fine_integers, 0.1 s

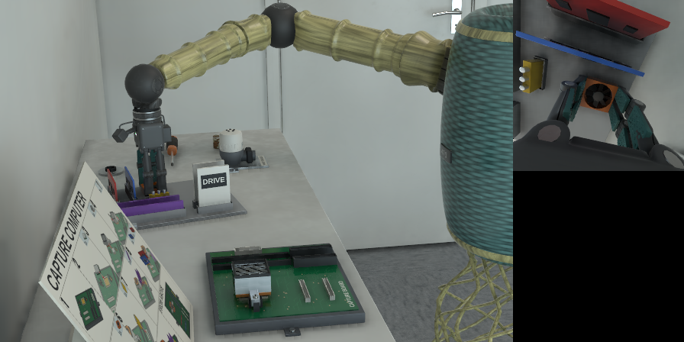R 807 -247 32, 0 0 -100, 20 -98 0, 49. Camera 766 1522 626, -11 -94 -31, -99 12 -3
80681,-24659,3248,-31242,-3206,24,4887

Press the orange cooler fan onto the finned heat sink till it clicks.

80664,-24583,4499,-31244,-3223,47,3910
